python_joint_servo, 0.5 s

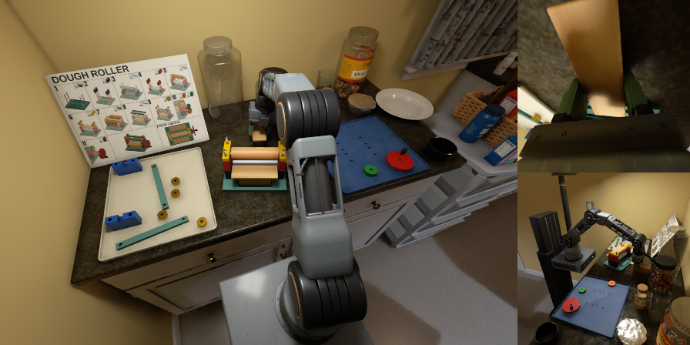R joints 10 42 73 13 64 -1, 618 -62 55, 5 19 -98, -24 -95 -20, 50. Torso joints 520. Base. Camera 12 142 602, 59 -20 -78, -32 -95 0
arm.servo_j([0.177, 0.741, 1.272, 0.224, 1.124, -0.022])
arm.gripper.move(0.050)
torso.move(0.520)
base.move(0.000, 0.000, 0.000)

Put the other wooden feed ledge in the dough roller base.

arm.servo_j([0.184, 0.688, 1.238, 0.236, 1.243, -0.166])
arm.gripper.move(0.040)
